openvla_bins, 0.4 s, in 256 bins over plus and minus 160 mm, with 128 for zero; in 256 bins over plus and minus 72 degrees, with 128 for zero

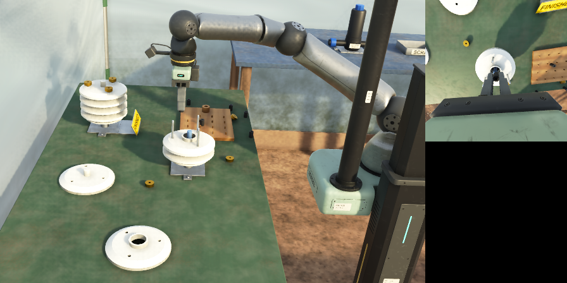R -87 -103 1400, -6 88 47, 3 -47 88, 12. Base. Camera 774, 6 -88 -47

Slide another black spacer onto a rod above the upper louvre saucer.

113 143 129 128 128 128 0 128 128 128
